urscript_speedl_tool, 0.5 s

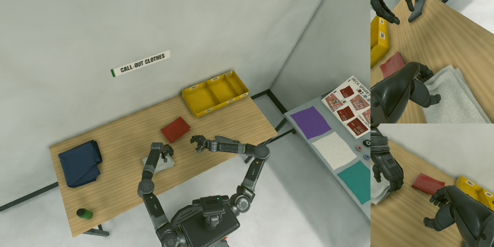R 130 1598 662, -25 97 -3, -53 -11 84, 44, tips 15 17 124, 21 76 125, 4 76 126, -13 76 121, -27 78 109. L -79 1695 607, -21 97 -12, -85 -24 -46, 45, tips 15 -17 125, 21 -77 125, 4 -77 125, -12 -78 122, -28 -80 109. Base. Camera 1736, 3 88 47, 100 -4 0

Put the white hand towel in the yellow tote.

speedl(in_tool([0.000, 0.000, 0.000, 0.00, 0.00, 0.00]), a=5) # right
rq_move(139) # right
set_thumb([0.000, 0.000, 0.000]) # right
set_index([0.000, 0.000, 0.000]) # right
set_middle([0.000, 0.000, 0.000]) # right
set_ring([0.000, 0.000, 0.000]) # right
set_little([0.000, 0.000, 0.000]) # right
speedl(in_tool([0.000, -0.008, -0.047, 0.13, 0.01, -0.06]), a=5) # left
rq_move(123) # left
set_thumb([0.000, 0.004, 0.000]) # left
set_index([0.000, -0.004, 0.000]) # left
set_middle([0.000, -0.004, 0.000]) # left
set_ring([0.000, -0.004, 0.000]) # left
set_little([0.000, -0.004, 0.000]) # left
set_base([0.000, 0.000, 0.000])
